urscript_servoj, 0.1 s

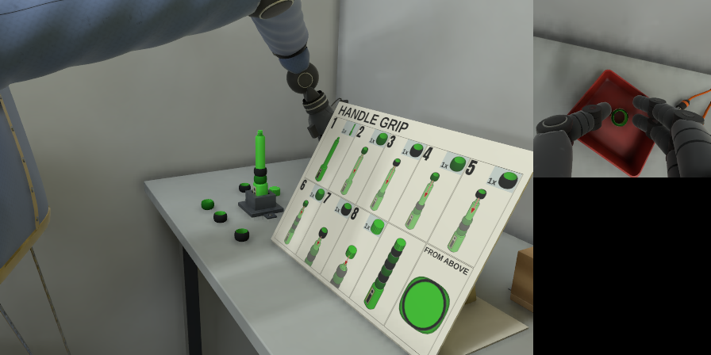R joints 106 -20 -110 69 -67 -5 -116, 824 420 50, 48 6 -88, 41 -90 16, 31, tips 0 -28 177, 15 25 178, -15 27 178. Torso joints 546. Camera 521 -776 431, 7 94 -32, 100 -8 0
servoj([1.8586, -0.3570, -1.9274, 1.1985, -1.1768, -0.0874, -2.0236])
rq_move(202)
set_thumb([0.000, -0.028, 0.177])
set_index([0.015, 0.025, 0.178])
set_middle([-0.015, 0.027, 0.178])
set_torso([0.546])

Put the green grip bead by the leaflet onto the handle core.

servoj([1.8961, -0.3301, -1.9019, 1.2444, -1.2084, -0.0813, -1.9937])
rq_move(193)
set_thumb([0.000, -0.031, 0.176])
set_index([0.015, 0.029, 0.178])
set_middle([-0.015, 0.030, 0.178])
